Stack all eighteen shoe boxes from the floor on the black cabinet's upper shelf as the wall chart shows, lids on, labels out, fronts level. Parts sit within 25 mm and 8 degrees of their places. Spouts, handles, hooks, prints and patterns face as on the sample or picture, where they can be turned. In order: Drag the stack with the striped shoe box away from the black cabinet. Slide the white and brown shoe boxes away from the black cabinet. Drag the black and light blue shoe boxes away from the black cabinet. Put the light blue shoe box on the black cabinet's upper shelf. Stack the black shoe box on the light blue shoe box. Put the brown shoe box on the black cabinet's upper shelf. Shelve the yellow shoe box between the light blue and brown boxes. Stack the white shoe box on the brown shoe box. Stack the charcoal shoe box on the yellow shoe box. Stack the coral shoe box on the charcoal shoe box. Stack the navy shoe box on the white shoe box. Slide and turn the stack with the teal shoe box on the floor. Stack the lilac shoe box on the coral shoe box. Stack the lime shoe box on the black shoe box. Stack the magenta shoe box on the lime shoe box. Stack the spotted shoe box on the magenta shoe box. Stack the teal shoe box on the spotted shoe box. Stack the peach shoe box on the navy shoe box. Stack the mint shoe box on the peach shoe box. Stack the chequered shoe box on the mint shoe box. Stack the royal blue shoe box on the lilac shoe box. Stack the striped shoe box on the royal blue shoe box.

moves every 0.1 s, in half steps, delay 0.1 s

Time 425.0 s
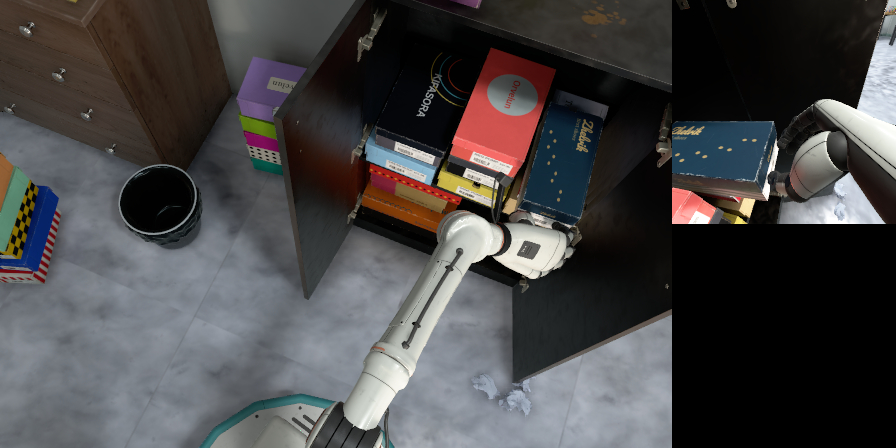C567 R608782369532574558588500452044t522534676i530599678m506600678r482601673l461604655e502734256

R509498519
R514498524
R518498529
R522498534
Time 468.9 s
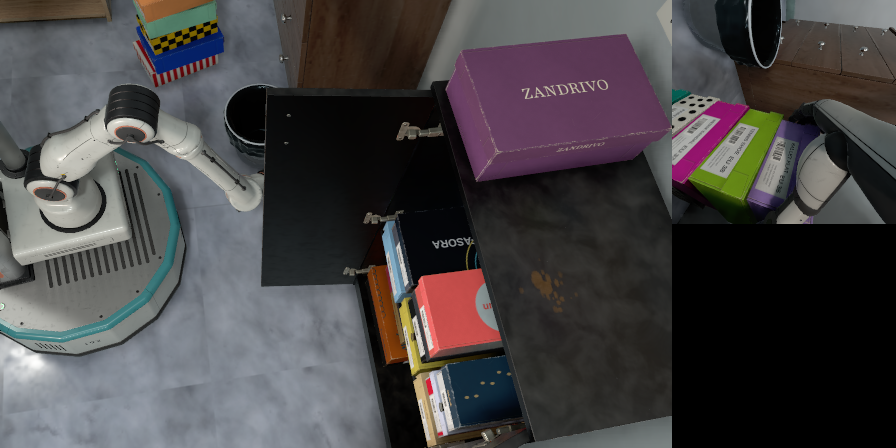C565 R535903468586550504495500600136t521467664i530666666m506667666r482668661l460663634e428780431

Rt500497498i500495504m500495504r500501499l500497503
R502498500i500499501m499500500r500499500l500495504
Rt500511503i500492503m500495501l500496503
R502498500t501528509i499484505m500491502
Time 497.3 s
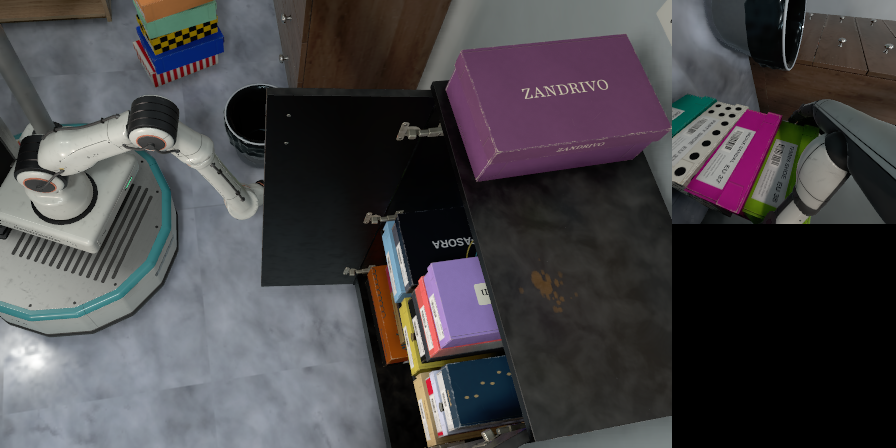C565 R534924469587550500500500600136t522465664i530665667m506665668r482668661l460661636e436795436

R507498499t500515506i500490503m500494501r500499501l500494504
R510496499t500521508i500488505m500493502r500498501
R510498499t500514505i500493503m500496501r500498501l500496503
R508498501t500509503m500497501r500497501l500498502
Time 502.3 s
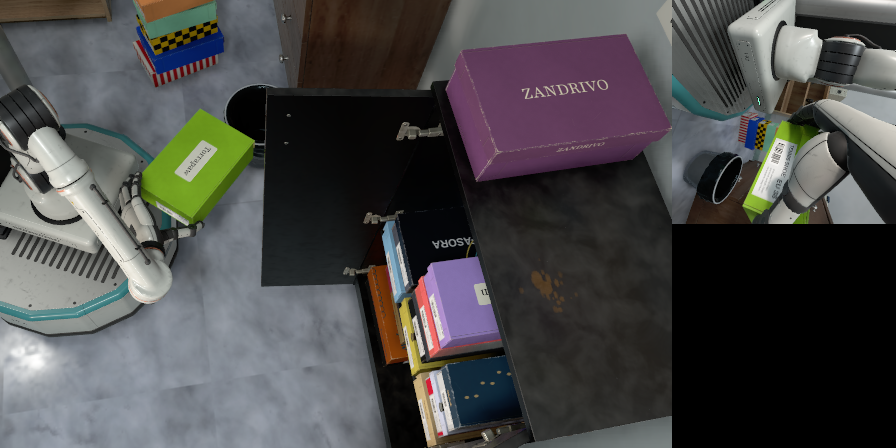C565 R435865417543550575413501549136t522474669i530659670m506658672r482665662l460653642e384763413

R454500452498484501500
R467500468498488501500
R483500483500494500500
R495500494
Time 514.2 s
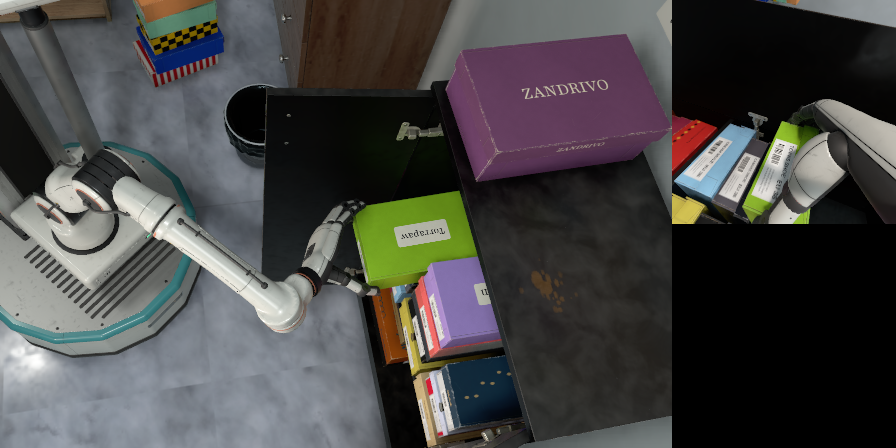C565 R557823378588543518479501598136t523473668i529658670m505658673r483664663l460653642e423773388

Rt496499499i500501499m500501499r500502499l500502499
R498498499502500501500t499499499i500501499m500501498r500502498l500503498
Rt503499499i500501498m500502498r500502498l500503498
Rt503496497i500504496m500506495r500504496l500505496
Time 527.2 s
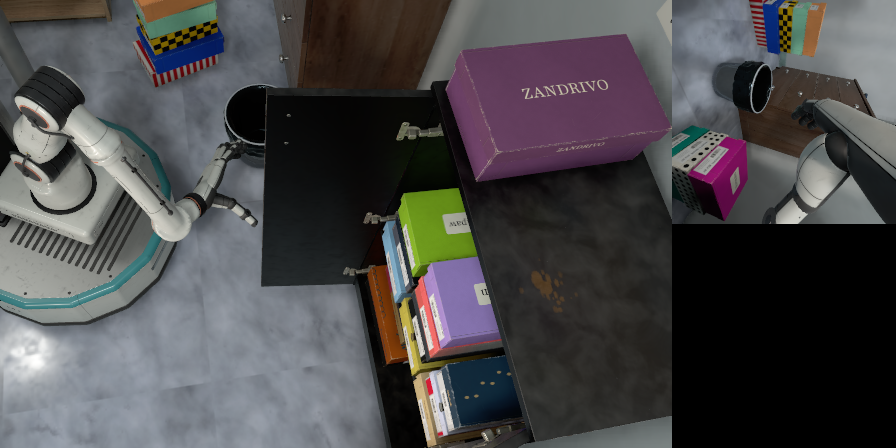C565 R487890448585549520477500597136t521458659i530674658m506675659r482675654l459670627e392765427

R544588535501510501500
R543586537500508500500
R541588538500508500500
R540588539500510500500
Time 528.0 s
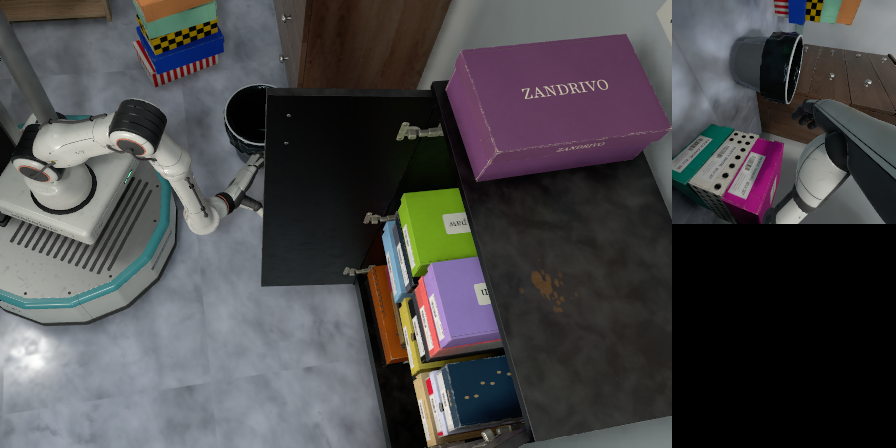C565 R506929463586550508491500600136t521458659i530674658m506675659r482675654l459670627e429790429

R542556518500502500500
R541546511
R538536505
R531524501
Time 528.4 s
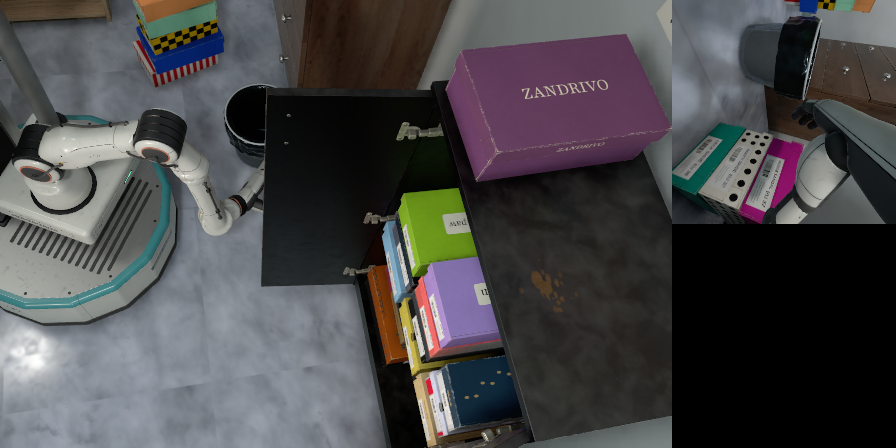C565 R514941467586550506493500600136t521458659i530674658m506675659r482675654l459670627e439803433

R521514502
R510506502
R503500500
hold
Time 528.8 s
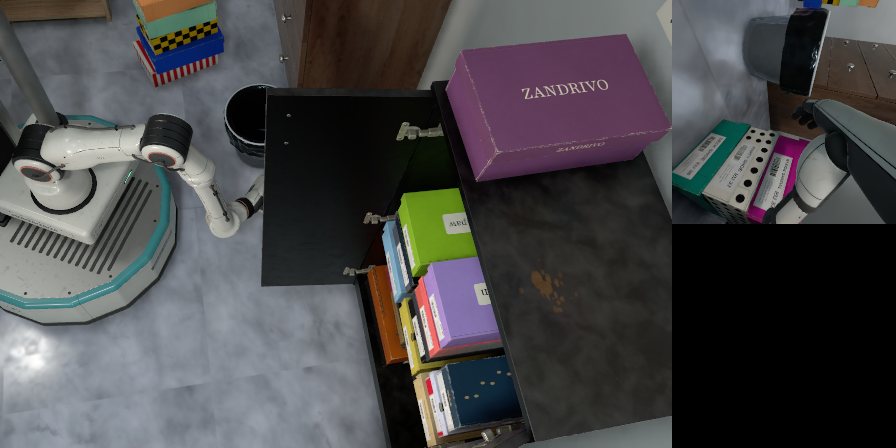C565 R518945467586550506493500600136t521458659i530674658m506675659r482675654l459670627e441808433

hold
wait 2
R510502499
R520506501
R527506502
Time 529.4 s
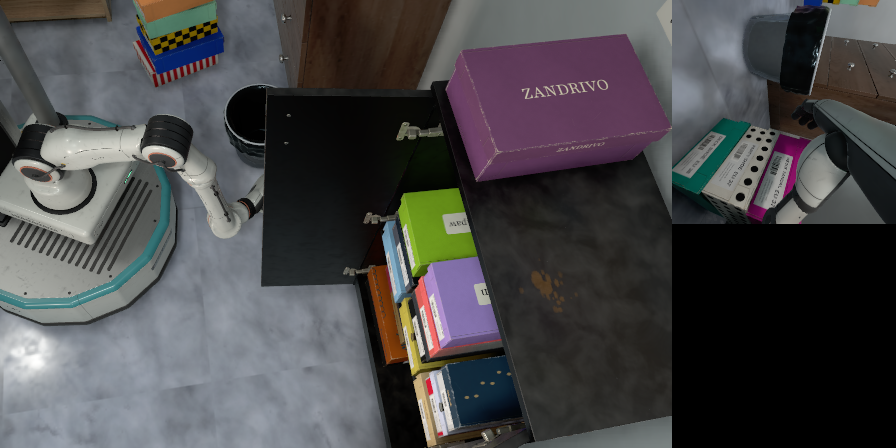C565 R520945467586550506493500600136t521458659i530674658m506675659r482675654l459670627e442808433

R530500502
R531498501
R530496502
R527498502
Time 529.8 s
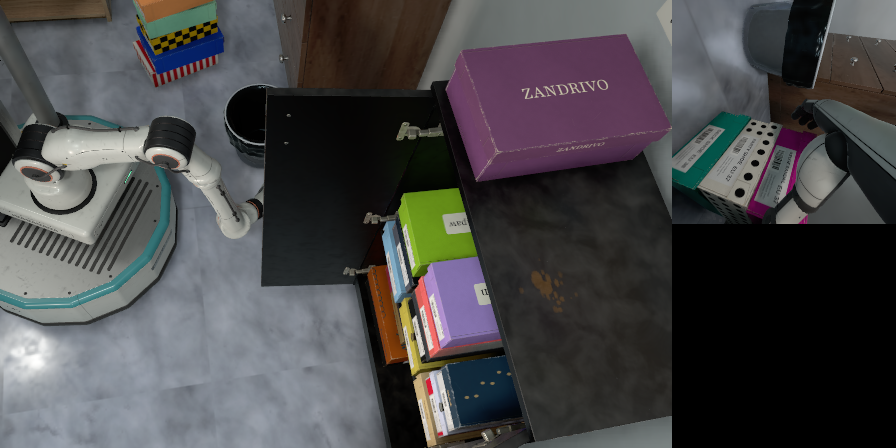C565 R527946467586550506493500600136t521458659i530674658m506675659r482675654l459670627e443811434

R524498502
R521498502
R518496502t500502502i500498502m500497503r500498502l501496504
R513498499t500506504i500493507m500491508r500492507l501494506
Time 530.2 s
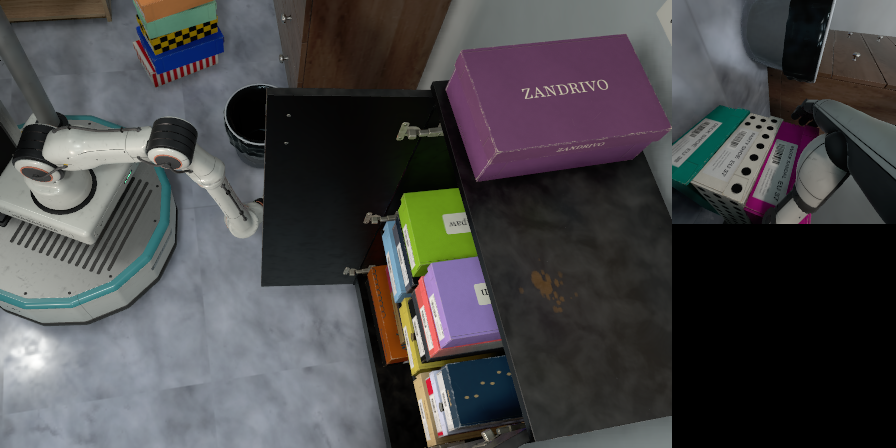C565 R532946468586550506493500600136t521458659i530674658m506675659r482675654l459670627e444813435

R510498499i500490509m500495505r500495504l501494506
Rt500504502i500495505m500494505r500495504l500496504
R501496501i500496503m500496503r500501500
Rt500502500
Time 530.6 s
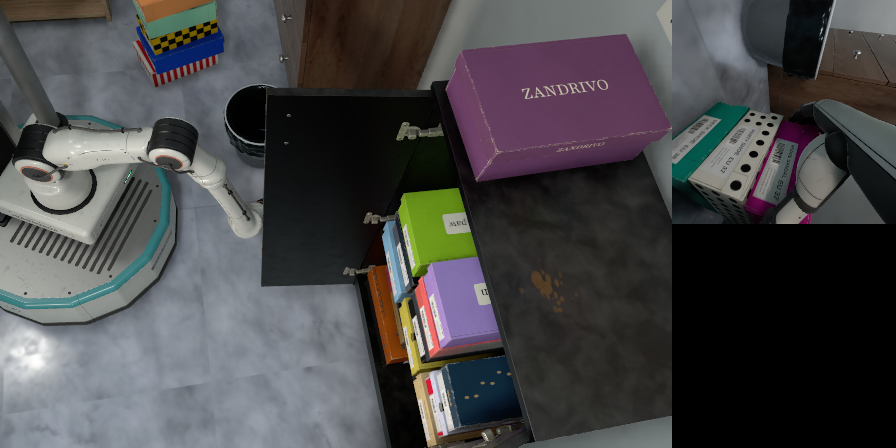C565 R534946468586550506493500600136t522464663i530666666m506667667r482669660l460662635e444813435

R503498500t500504502r500501499
R506498500t500504502i500497501m500498500r500499501l500501499
R507498499t500515506i500490504m500494502r500497501l500494505
R508498500t500521507i499487505m500492502
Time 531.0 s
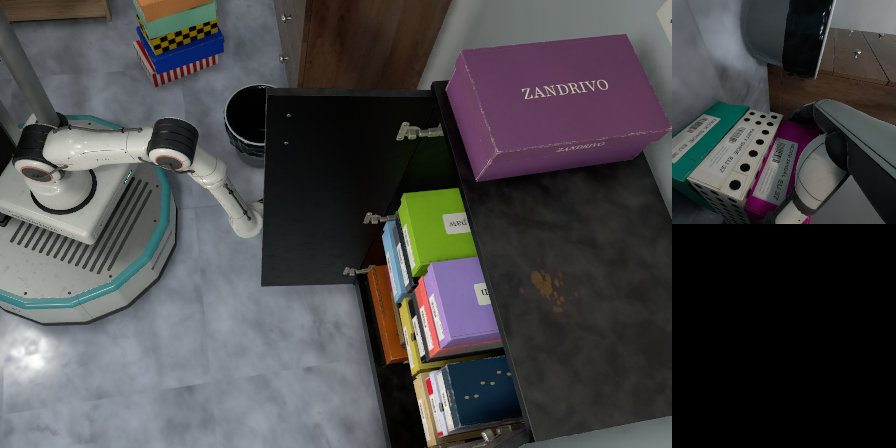C565 R535946468586550506493500600136t522468665i530662668m506663668r482670660l460660637e444814435

R511498500t500514505i500491504m500495502r500497501
R510498502t500508503i500494503m500497501r500499500l500499501
R506498500t500504501i500496502m500499501r500501500
Rt500501500i500497501
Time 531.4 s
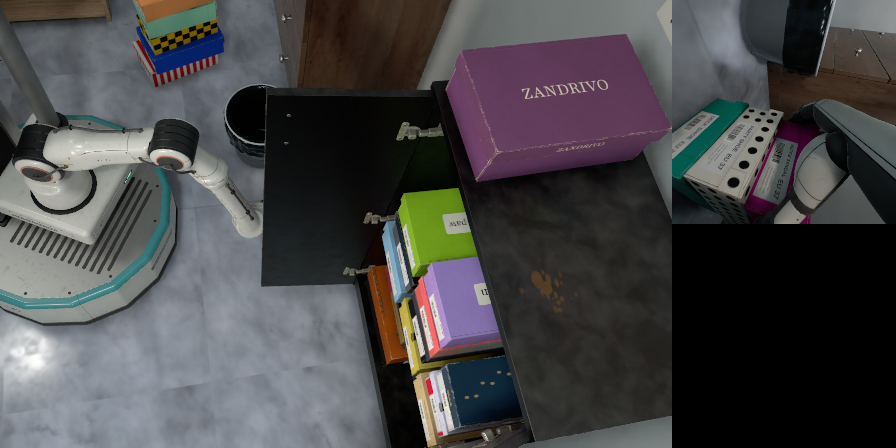C565 R537946468586550506493500600136t522472666i530661669m506660670r482668660l460654641e444814435

R501498499t500498499i500498501m500500501
Rt499497499r500499501
Rt499498499i500498501m500501500
Rt499501501i500497502m500500499r500497501
Rt500513505i500491504m500496501r500496502
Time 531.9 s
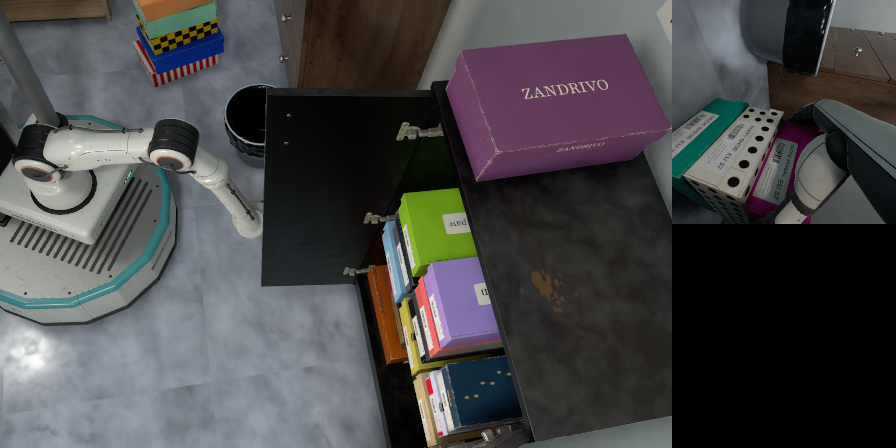C565 R537946468586550506493500600136t522469665i530662669m506661671r482670660l460654641e445815435

Rt501526508i500483505m500491501r500495502
R500498500t502535509i500479506m500489502r500495502
Rr500495502
Rt501534509i499479507m500489503l500498501
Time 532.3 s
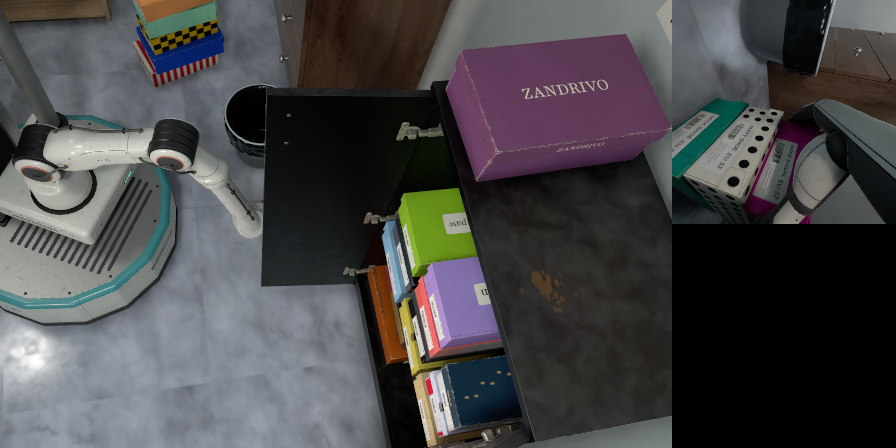C565 R537946468586550506493500600136t521473667i530659670m506659670r482667661l460654641e445815435

hold
R500500500501500499500
hold
hold
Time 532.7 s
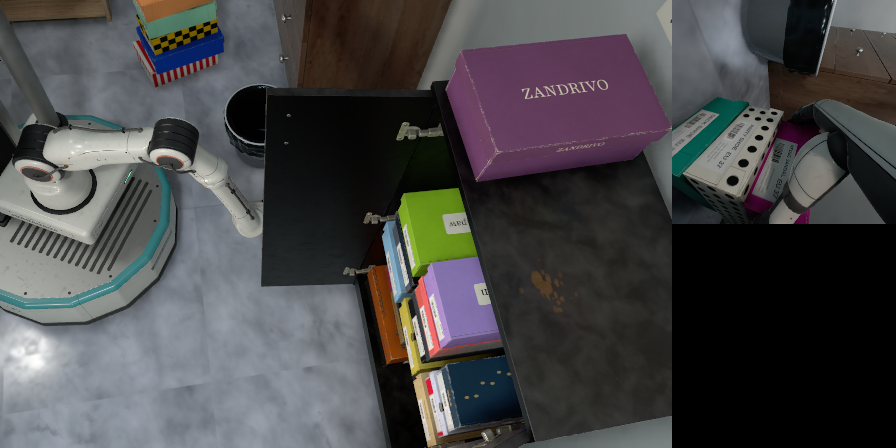C565 R537945468586550506493501600136t522474668i529659670m505658671r482666661l460652642e444814435

R500494500
R500488500
R500476500
R500462500t497533507i500479506
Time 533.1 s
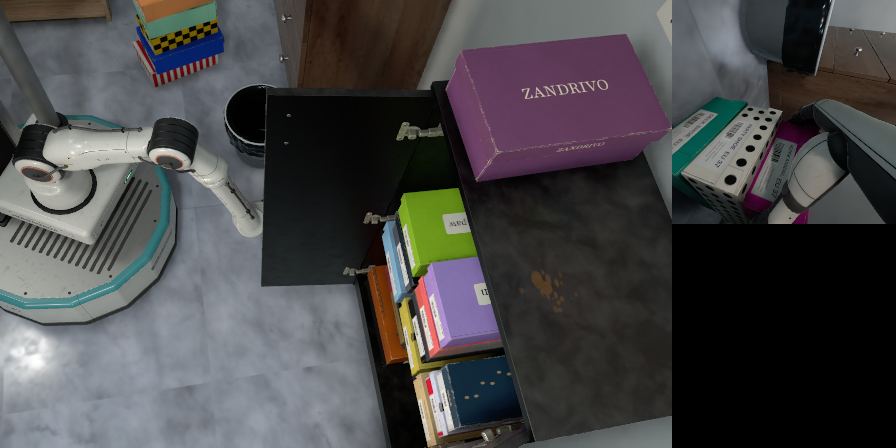C565 R537944468586550506493500600136t524474669i530659670m505658671r482665661l460652642e444814435

R500448500
R497438500
R484432498t496532507r501497501
R470430495
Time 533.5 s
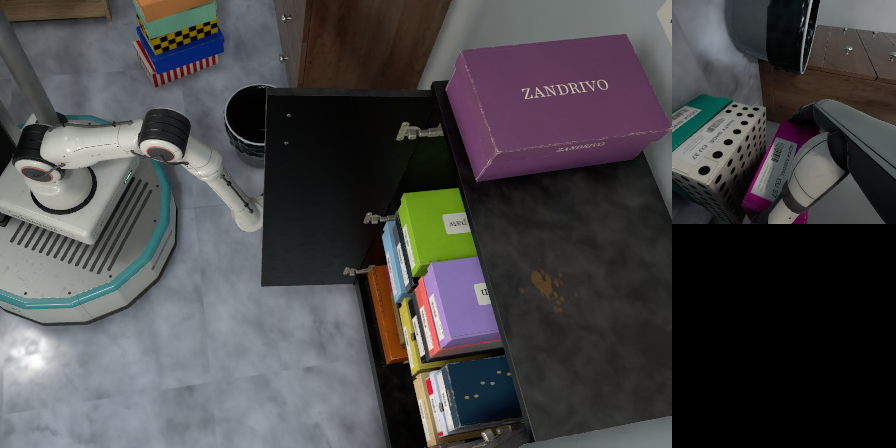C565 R537933468586550506493500600136t524475669i530659670m506658671r482665661l460652642e440805435

R452428490500498497500
R438428484500496497500t495532507m500489503
R427430478500496497500
R423428474500496497500
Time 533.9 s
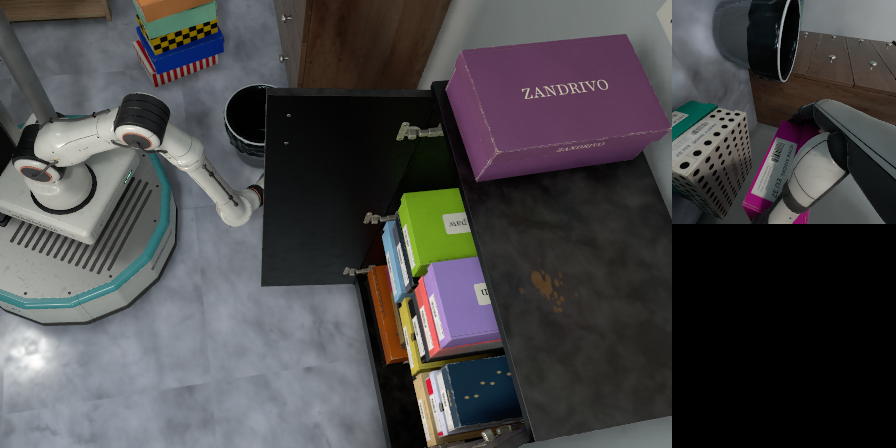C565 R525918466587549508491500600136t523474669i530659670m506659672r482665661l460652642e431791434

R422428467500494497500
R422430461502494496500
R423432457502494496500
R424432454500492497500
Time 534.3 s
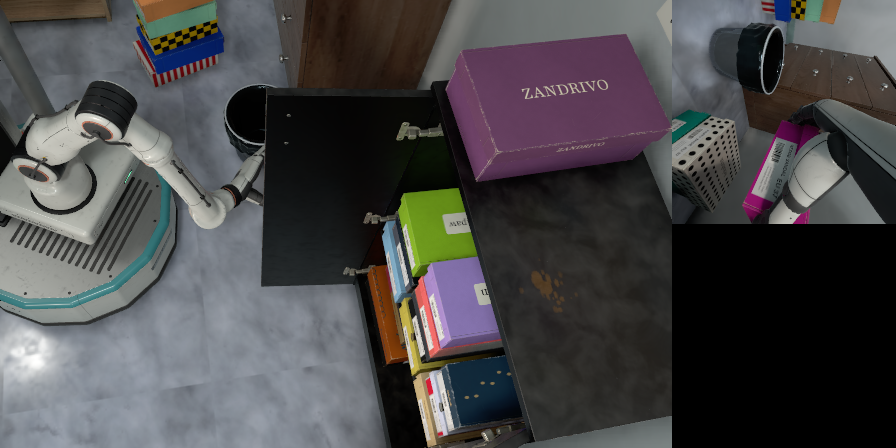C565 R508902458587547512487500599136t522474669i530659670m506659672r483665661l460652642e416777430

R424434454500490497500
R425434452500490497500
R424438451500492497500
R424440451500490500500
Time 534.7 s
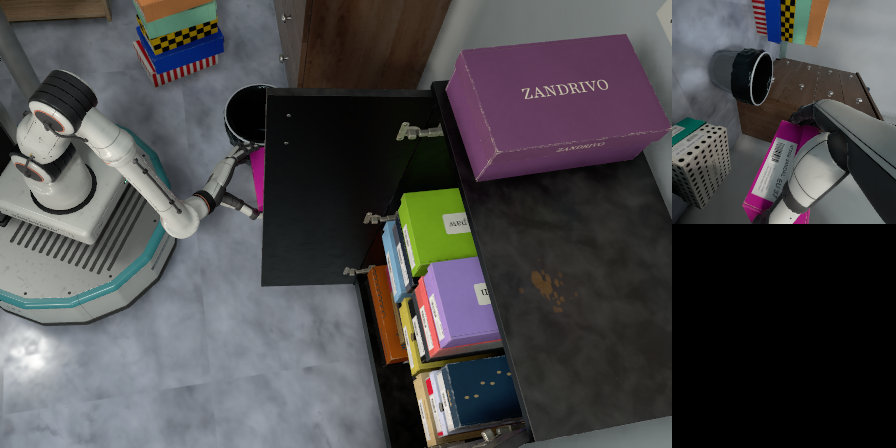C565 R491888449587546518479500598136t522475669i530659670m506659672r483665661l460652642e398767427

R419440449500490500500t496531507m500488502
R421444451500490497500
R417446452500490497500
R415448454499488499500
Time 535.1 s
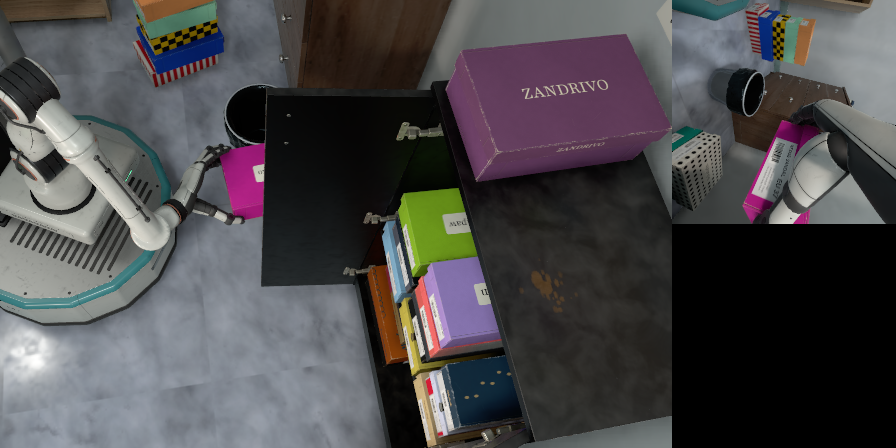C565 R473875439586545526471499596136t521474669i530659670m506659672r483665661l460652642e381761428

R415450456499488499500
R414452458500490497500
R415458462501490499500
R423464468500490500500t498530506i500479506m499488502r500497502
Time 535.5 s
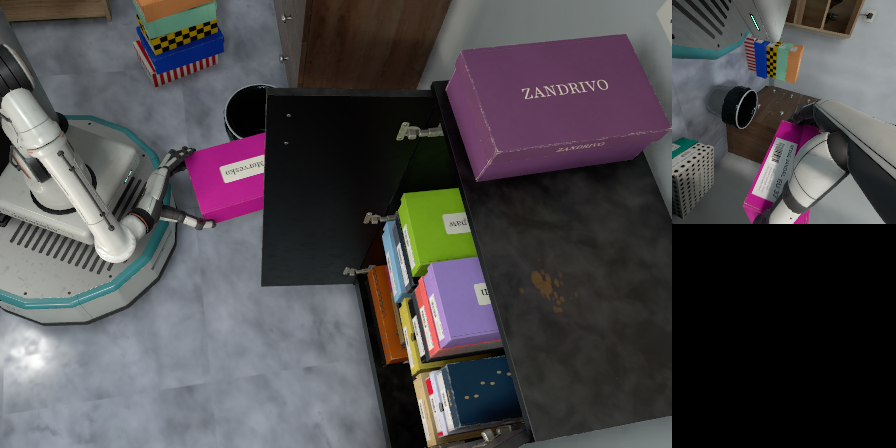C565 R454865430584544533463500593136t521474669i530659670m506658672r483665661l460652642e369759433

R438472476500492500500
R457480483500494500500
R479490492r500495503
hold
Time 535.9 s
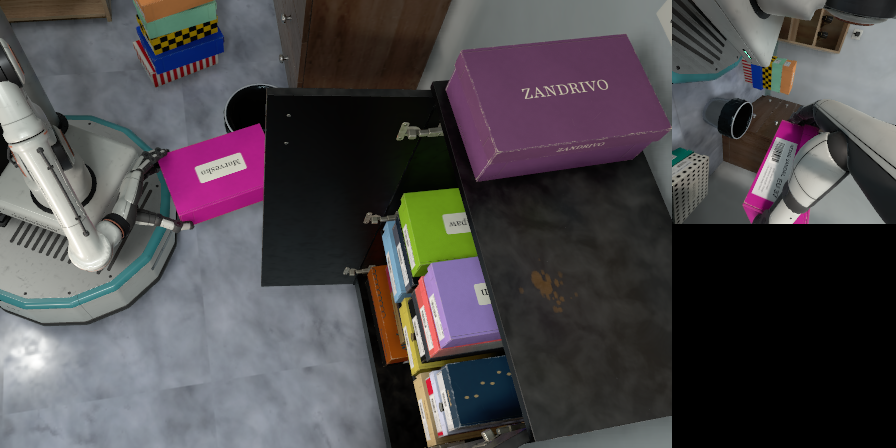C565 R442859425582544537459500591136t522475669i530659670m506659672r482666661l460652642e365758437

hold
Rr501493503
hold
hold
B498498500
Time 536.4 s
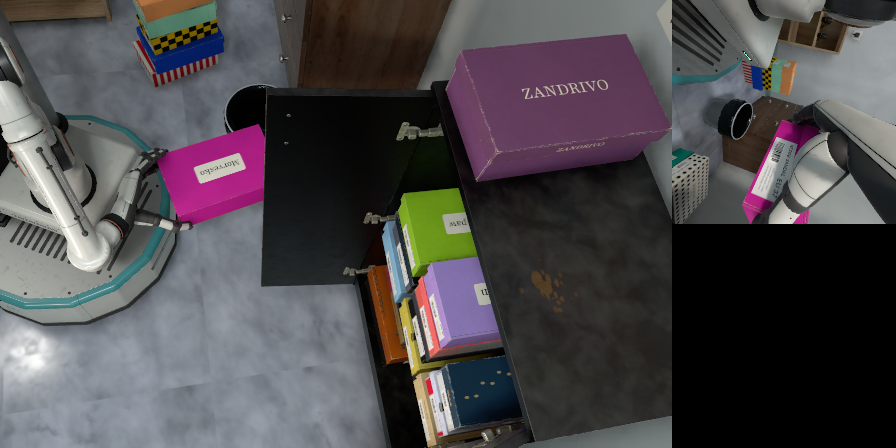C565 R442859425582544538458500591136t522475668i530659670m506658672r482665662l460652642e365758437

B493493501
R499498499 B485485501
Rt496529506 B477477501
B469471502
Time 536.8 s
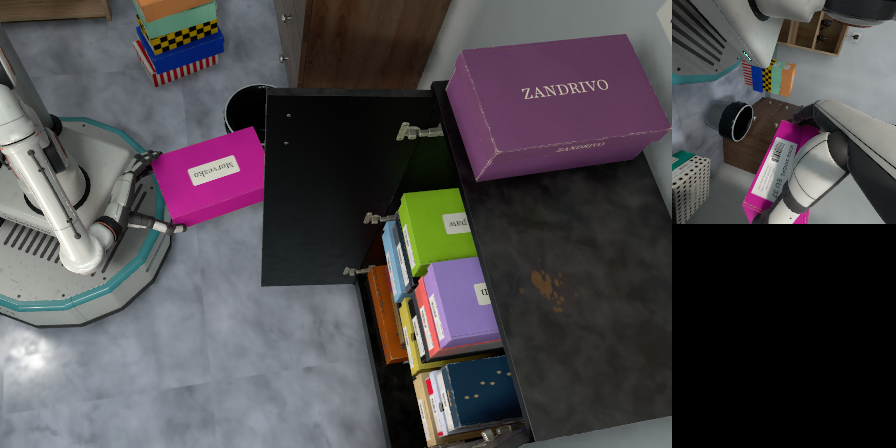C565 R436859423581544538458500591136t522475668i530659670m506658672r482665662l460652642e361758435

R499498499500500497500 B464465503
B459461502
B456457502
B453454503
